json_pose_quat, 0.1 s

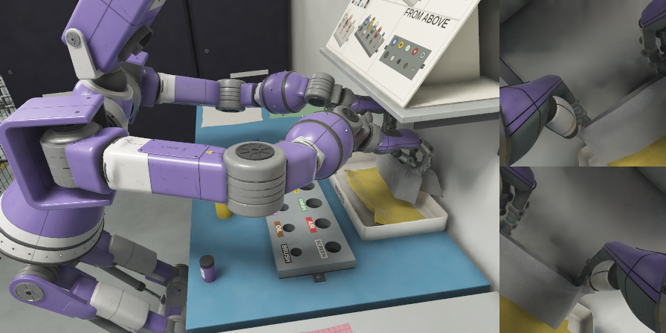R 747 -85 131, 42 1 -91, 91 2 42, 0, tips 9 63 118, 22 55 124, 4 75 124, -13 65 122. L 761 75 136, 41 -5 -91, -90 10 -42, 0, tips 7 -46 121, 19 -47 125, 4 -61 124, -12 -51 122. Base. Camera 338 -757 597, 5 85 -52, 99 -11 -8
{"right": {"position": [0.747, -0.085, 0.131], "rotation": [0.150, 0.682, 0.699, 0.153], "gripper": 0.000, "thumb": [0.009, 0.063, 0.118], "index": [0.022, 0.055, 0.124], "middle": [0.004, 0.075, 0.124], "ring": [-0.013, 0.065, 0.122]}, "left": {"position": [0.761, 0.075, 0.136], "rotation": [0.142, -0.652, 0.728, -0.160], "gripper": 0.000, "thumb": [0.007, -0.046, 0.121], "index": [0.019, -0.047, 0.125], "middle": [0.004, -0.061, 0.124], "ring": [-0.012, -0.051, 0.122]}, "base": [0.000, 0.000, 0.000]}

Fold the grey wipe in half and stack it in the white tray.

{"right": {"position": [0.758, -0.086, 0.123], "rotation": [0.152, 0.682, 0.698, 0.155], "thumb": [0.018, 0.075, 0.112], "index": [0.021, 0.045, 0.120], "middle": [0.004, 0.072, 0.124]}, "left": {"position": [0.772, 0.076, 0.129], "rotation": [0.143, -0.652, 0.727, -0.162], "thumb": [0.017, -0.059, 0.115], "index": [0.019, -0.034, 0.119], "middle": [0.004, -0.061, 0.123], "ring": [-0.012, -0.050, 0.122]}}
